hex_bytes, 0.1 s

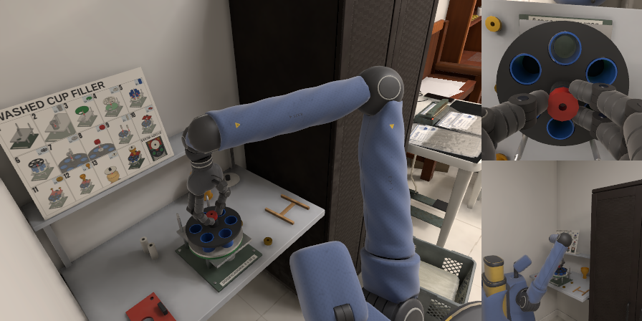R -151 654 735, 0 100 0, -73 0 -69, 21, tips 0 -24 176, 15 17 177, -15 21 178. Base. Camera 838, -5 54 84, 100 10 0

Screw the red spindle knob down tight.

8018058028018079C3F57800800800800800800800800800800800800
